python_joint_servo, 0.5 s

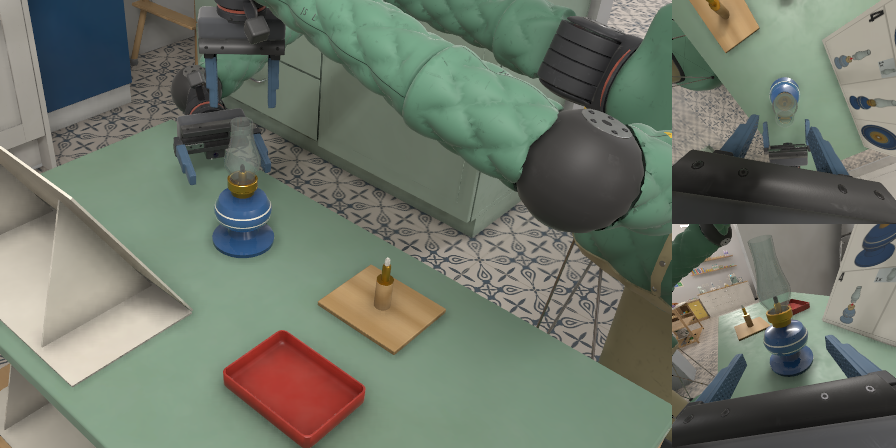R joints 111 88 -122 109 -8 54 -96, 653 -446 80, 23 96 -18, 97 -24 0, 110. L joints 106 -9 -82 73 104 -99 -37, 671 -369 247, 0 0 -100, 86 -51 0, 68. Torso joints 449. Camera 1162 485 761, -50 -63 -59, -81 58 6
right.servo_j([1.941, 1.529, -2.133, 1.899, -0.139, 0.944, -1.679])
right.gripper.move(0.110)
left.servo_j([1.854, -0.152, -1.433, 1.278, 1.809, -1.731, -0.640])
left.gripper.move(0.068)
torso.move(0.449)

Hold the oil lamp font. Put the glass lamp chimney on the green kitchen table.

right.servo_j([1.880, 1.429, -2.135, 1.955, -0.063, 0.793, -1.760])
left.servo_j([1.806, -0.147, -1.455, 1.311, 1.772, -1.704, -0.934])
left.gripper.move(0.060)
